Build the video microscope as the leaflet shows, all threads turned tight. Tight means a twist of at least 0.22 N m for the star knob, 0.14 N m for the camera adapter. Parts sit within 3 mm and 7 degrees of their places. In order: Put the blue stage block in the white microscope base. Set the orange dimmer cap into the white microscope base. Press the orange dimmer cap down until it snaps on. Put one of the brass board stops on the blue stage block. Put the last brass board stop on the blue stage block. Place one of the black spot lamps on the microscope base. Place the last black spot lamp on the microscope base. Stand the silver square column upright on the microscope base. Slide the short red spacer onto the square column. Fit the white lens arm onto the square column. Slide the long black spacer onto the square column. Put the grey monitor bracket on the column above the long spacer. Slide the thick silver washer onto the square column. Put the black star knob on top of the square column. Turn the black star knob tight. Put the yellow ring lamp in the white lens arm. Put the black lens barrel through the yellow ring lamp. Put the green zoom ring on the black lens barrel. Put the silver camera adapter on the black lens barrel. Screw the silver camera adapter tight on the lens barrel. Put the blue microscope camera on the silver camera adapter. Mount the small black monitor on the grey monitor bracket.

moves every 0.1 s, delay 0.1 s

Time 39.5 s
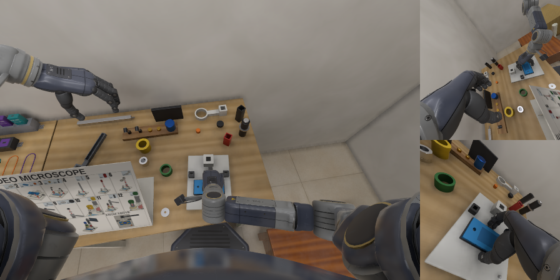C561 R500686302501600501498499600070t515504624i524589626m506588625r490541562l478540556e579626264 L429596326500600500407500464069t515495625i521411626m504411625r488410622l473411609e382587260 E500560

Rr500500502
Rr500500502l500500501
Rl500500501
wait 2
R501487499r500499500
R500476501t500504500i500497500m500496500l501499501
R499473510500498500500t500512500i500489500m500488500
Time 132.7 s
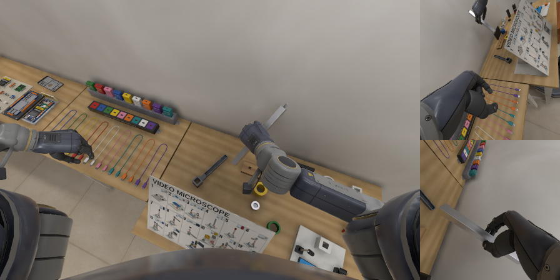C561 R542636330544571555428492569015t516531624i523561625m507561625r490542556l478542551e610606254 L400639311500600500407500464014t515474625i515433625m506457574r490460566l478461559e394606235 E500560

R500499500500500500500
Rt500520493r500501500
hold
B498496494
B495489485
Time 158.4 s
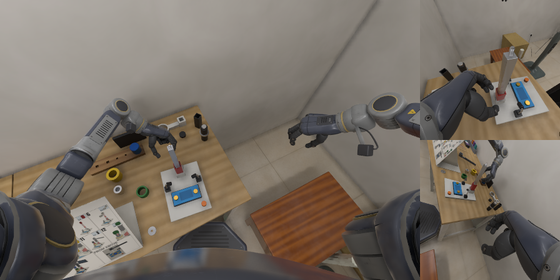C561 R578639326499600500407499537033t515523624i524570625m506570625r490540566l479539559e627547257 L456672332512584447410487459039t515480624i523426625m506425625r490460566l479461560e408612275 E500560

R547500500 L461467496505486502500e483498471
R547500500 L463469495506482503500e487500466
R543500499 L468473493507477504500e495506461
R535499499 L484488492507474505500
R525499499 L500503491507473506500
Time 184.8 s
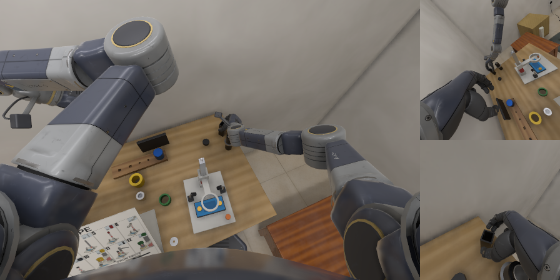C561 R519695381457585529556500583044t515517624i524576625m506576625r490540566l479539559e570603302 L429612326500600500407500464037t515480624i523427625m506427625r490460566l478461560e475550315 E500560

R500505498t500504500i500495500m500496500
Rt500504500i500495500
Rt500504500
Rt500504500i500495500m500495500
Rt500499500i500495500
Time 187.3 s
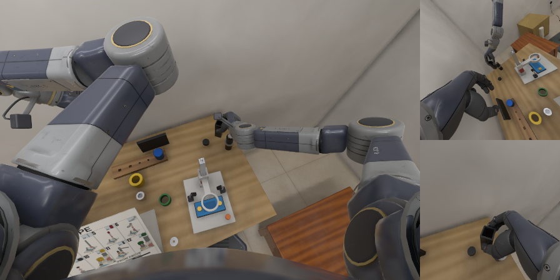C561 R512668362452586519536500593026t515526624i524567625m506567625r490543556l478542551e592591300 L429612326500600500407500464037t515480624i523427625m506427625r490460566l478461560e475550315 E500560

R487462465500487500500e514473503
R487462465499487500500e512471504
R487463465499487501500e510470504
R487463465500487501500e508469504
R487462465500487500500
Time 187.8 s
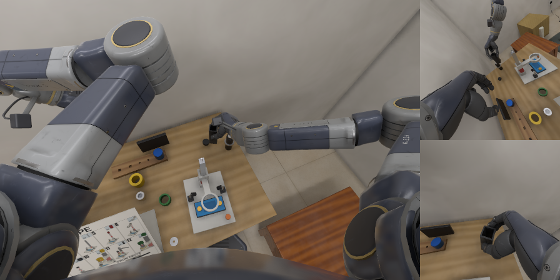C561 R506648343449586506513500599026t515526624i524567625m506567625r490543556l478542551e600576301 L429612326500600500407500464037t515480624i523427625m506427625r490460566l478461560e475550315 E500560

R487462465500487500500
R487463465499487500500e502465504
R487464465499487500500e498463505
R487464466500487500500e496463504 Le499500500
R489472470500489500500e496472502
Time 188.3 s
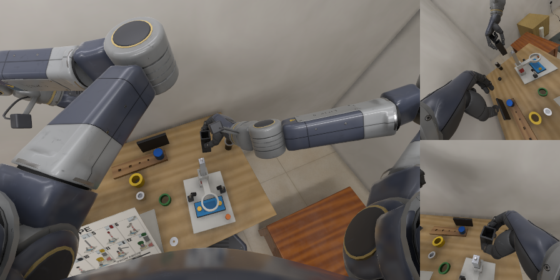C561 R499628324449586493488501599026t515526624i524567625m506567625r490543556l478542551e602558303 L429612326500600500407500464037t515480624i523427625m506427625r490460566l478461560e475550315 E500560

R492486477500492500500e496485502
R495500485500495501500 L500499499
R498511493
R500512498499499500500
R500506499
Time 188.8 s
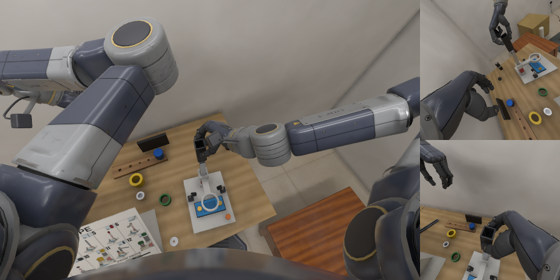C561 R495624313450586487475501597026t515526624i524567625m506567625r490543556l478542551e600554304 L429612327500600500407500464037t515480624i523427625m506427625r490460566l478461560e475550315 E500560

R500501499
hold
hold
R500506497502499502500
R501512497503498503500
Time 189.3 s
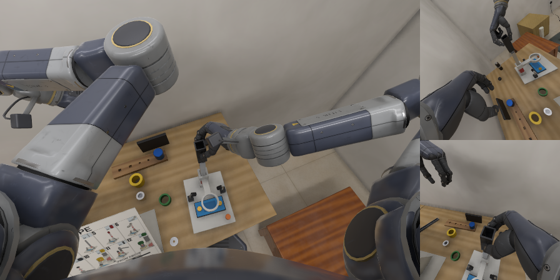C561 R495625313450586486475501597026t515526624i524567625m506567625r490543556l478542551e600555304 L429612327500600500407500464037t515480624i523427625m506427625r490460566l478461560e475550315 E500560

R502511497502499502500
R501506498e501508498
R500504499e500503500
R499504499e500501501
R500504499e499502500
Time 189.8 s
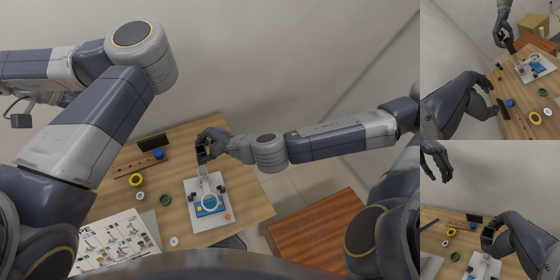C561 R495630312448585488473498596026t515526624i524567625m506567625r490543556l478542551e603563302 L429612327500600500407500464037t515480624i523427625m506427625r490460566l478461560e475550315 E500560

R500504498e499503500
hold
hold
hold
R500509499
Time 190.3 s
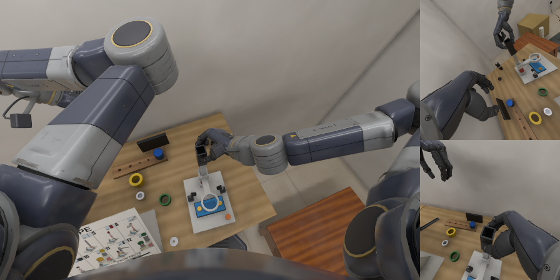C561 R495631312448585488474498596026t515526624i524567625m506567625r490543556l478542551e603564302 L429612327500600500407500464037t515480624i523427625m506427625r490460566l478461560e475550315 E500560

R500520499
R500528499
R500533499e499528493
R500535499e498528492
R500534499e498527491
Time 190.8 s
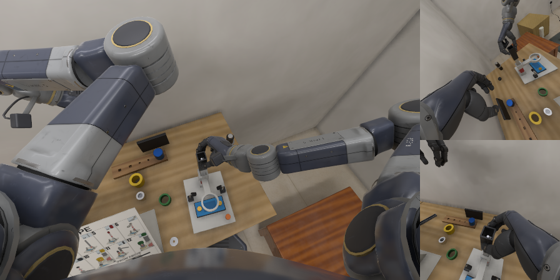C561 R495645313448585488473498596026t515526624i524567625m506567625r490543556l478542551e603575299 L429612327500600500407500464037t515480624i523427625m506427625r490460566l478461560e475550315 E500560

R500531499e498524490
R500527499e497521491
R500520499e498515493
R500512499e498509496
R500505498e499503499
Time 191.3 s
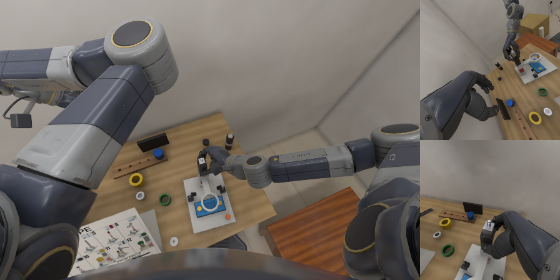C561 R495659313448584488473498596026t515526624i524567625m506567625r490543556l478542551e602588294 L429612327500600500407500464037t515480624i523427625m506427625r490460566l478461560e475550315 E500560

R500501498e499500501
Re499499501
R500500499
Rt501516496i499491498m500493498
Rt500505499i500497499m500497499
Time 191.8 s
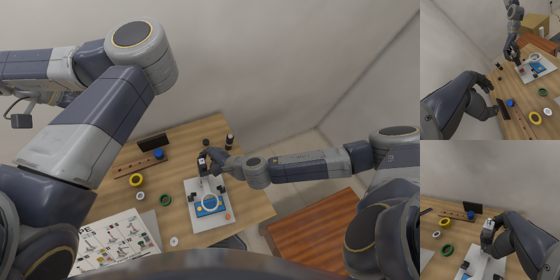C561 R495660313448585488474498596026t515526624i524567625m506567625r490543556l478542551e602589293 L429612327500600500407500464037t515480624i523427625m506427625r490460566l478461560e475550315 E500560

Rt500499500i500501500m500501500
Rt500498500i500502500m500502500
Rt500497500i500503500m500503500
Rt500496500i500504500m500504500
Rt500493500i500507500m500507500r500498504l501498502
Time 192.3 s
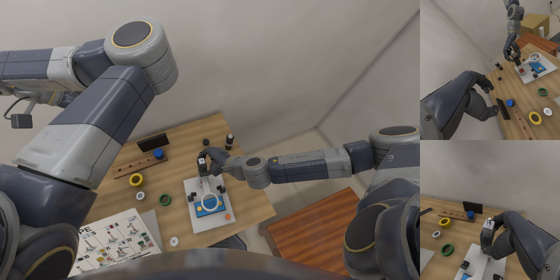C561 R495660313448585488474498596032t515523624i524570626m506570625r490543556l478542551e602589293 L429612327500600500407500464037t515480624i523427625m506427625r490460566l478461560e475550315 E500560

Rr500499503l501497503
Rr500498507l501498506
Rt500499500r500499504
Rr500500504l500500503
Rr500500502l500500502
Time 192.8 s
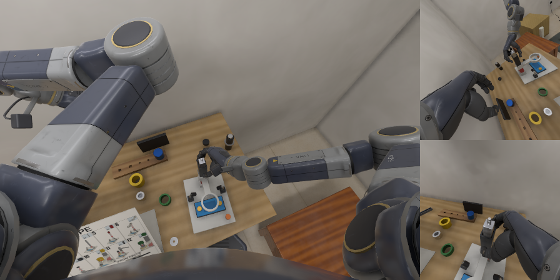C561 R495660313448585488474498596044t515517624i524576626m506576625r490541562l479539557e602589293 L429612327500600500407500464037t515480624i523427625m506427625r490460566l478461560e475550315 E500560

Rr500500502l500500502
hold
Rr500500502
Rr500499501
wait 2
Re504510489
Re508521476
Re507525471
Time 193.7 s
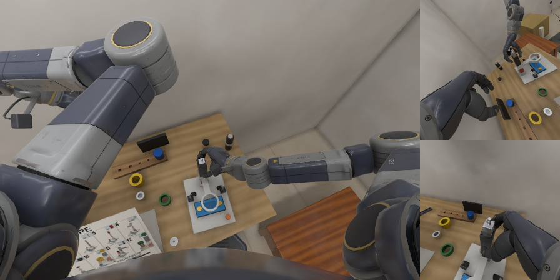C561 R495660313448585488474498596044t515517624i524576626m506576625r490540566l479539559e602591291 L429612327500600500407500464037t515480624i523427625m506427625r490460566l478461560e475550315 E500560

Re504524471
Re502523471
Re499522470
Re497522470
Re495521470
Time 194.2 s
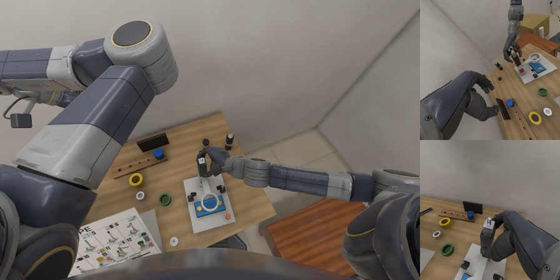C561 R495660313448584488474498596044t515517624i524576626m506576625r490540566l479539559e604604275 L429612327500600500407500464037t515480624i523427625m506427625r490460566l478461560e475550315 E500560

Re492521470
Re489520469
Re487519469
Re485518470
Re483517471 Lt500499500i500501500m500501500
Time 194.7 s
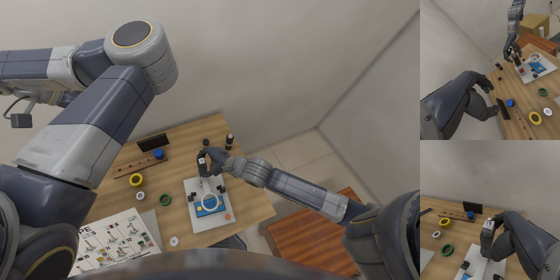C561 R495660313448584488474498596044t515517624i524576626m506576625r490540566l479539559e599615258 L429612327500600500407500464037t515480624i523427625m506427625r490460566l478461560e475550316 E500560

R509498501e494506481 L502507499t500496500e501498499
R521494504e513492494 L505518499t500500501i501500500e501495499
R529489505 L508528499t500496500i500502500m500502500e501493499
R531483505500499500500 L511536499t500499500i500500501m500500501e500499500
R531474504500498499500 L512539499t500499500i500501500m500501500e503509500
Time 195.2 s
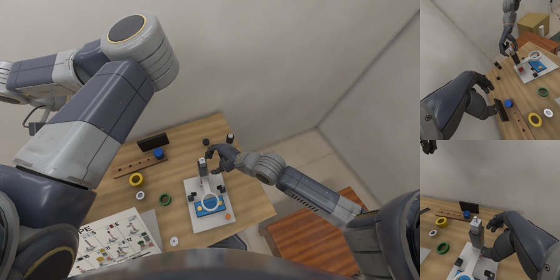C561 R503657315448585488474498596044t515517624i524576626m506576625r490540566l479539559e601615250 L431619327500600500407500464034t515478625i524428625m506429625r490460566l478461560e476548315 E500560

R530464503501497498500 L511539499t500501500e504518500
R528458501501496498500 L508532499e504518500
R528456500500496498500 L506523499
R528457500500497498500 L503514498
R528456501501497498500
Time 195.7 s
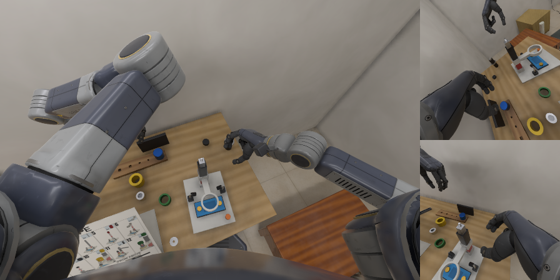C561 R521636316452586486468498595044t515517624i524576626m506576625r490540566l479539559e618595254 L436639327500600499407500464033t515477624i524429625m506429625r490460566l478461560e476555315 E500560

R529456501501496498500
R529456500500496498500
R528456501500496498500
R527456501501496498500
R528456500501497498500
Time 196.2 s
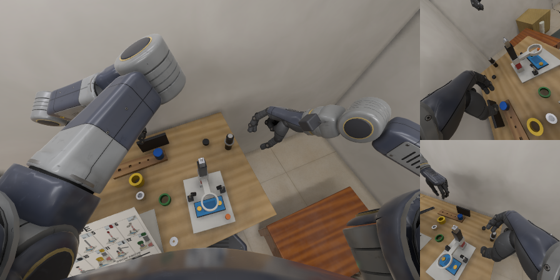C561 R538612318457589484461498592044t515517624i524576626m506576625r490540566l479539559e628569249 L436639327500600500407500464033t515477624i524429625m506429625r490460566l478461560e476556315 E500560

R528456500500497498500
R529457501500496498500e501485490
R530458501501495498500e500486493
R533460501501494497500e500488496
R535462502501494497500e501489498
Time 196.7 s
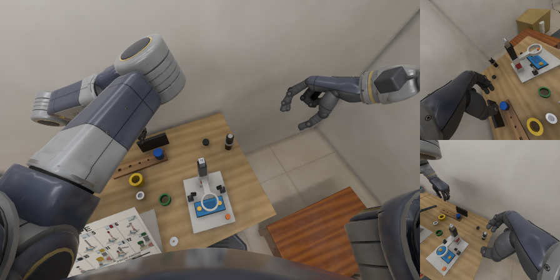C561 R553591318462591483455498589044t515517624i524576626m506576625r490540566l479539559e629560241 L436639327500600500407500464033t515477624i524429625m506429625r490460566l478461560e476556315 E500560

R538466503502493496500e501491502
R541470503502491495500e500491505 Le501500500
R544475503503490494500e500491507
R545480504504490494500e500492507
R547484504504489494500e500493511
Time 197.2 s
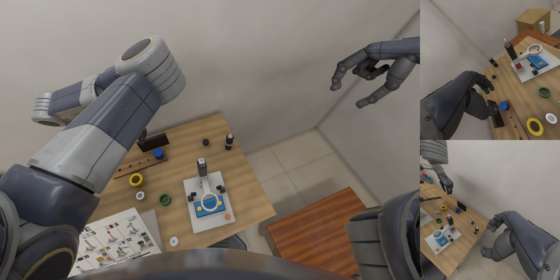C561 R578573321474595483441498580044t515517624i524576626m506576625r490540566l479539559e629555241 L436639327500600500407500464033t515477624i524429625m506429625r490460566l478461560e476557315 E500560

R549489504504487493500e500495514
R549494504506487493500e500496513 L499500499
R549498505506487493500e500493512
R550499504507486492500e499490512
R550501504507486493500e499491516
